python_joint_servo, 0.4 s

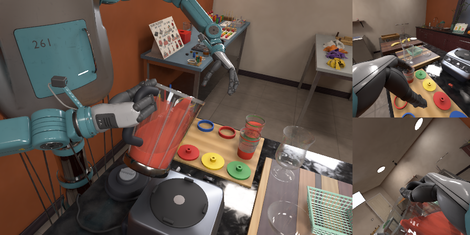R joints 36 33 -58 104 81 5 49, 465 24 394, 0 100 6, 98 -1 18, 0, tips 45 53 117, 21 40 66, 5 40 64. L joints 85 92 -116 97 146 -22 -23, 397 431 244, 7 -60 -80, -99 -13 1, 92, tips 15 6 124, 21 -100 125, 4 -100 125. Torso joints 570. Base. Camera 793 -310 651, -51 65 -56, 76 64 5
right.servo_j([0.625, 0.584, -1.017, 1.818, 1.415, 0.081, 0.860])
right.gripper.move(0.000)
right.move_thumb(0.045, 0.053, 0.117)
right.move_index(0.021, 0.040, 0.066)
right.move_middle(0.005, 0.040, 0.064)
left.servo_j([1.485, 1.604, -2.023, 1.693, 2.546, -0.389, -0.406])
left.gripper.move(0.092)
left.move_thumb(0.015, 0.006, 0.124)
left.move_index(0.021, -0.100, 0.125)
left.move_middle(0.004, -0.100, 0.125)
torso.move(0.570)
base.move(0.000, 0.000, 0.000)

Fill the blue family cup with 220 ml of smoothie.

right.servo_j([0.617, 0.581, -1.002, 1.822, 1.415, 0.067, 0.852])
right.move_thumb(0.025, 0.069, 0.111)
right.move_index(0.021, 0.043, 0.064)
right.move_middle(0.006, 0.043, 0.062)
left.servo_j([1.495, 1.626, -2.039, 1.714, 2.618, -0.626, -0.676])
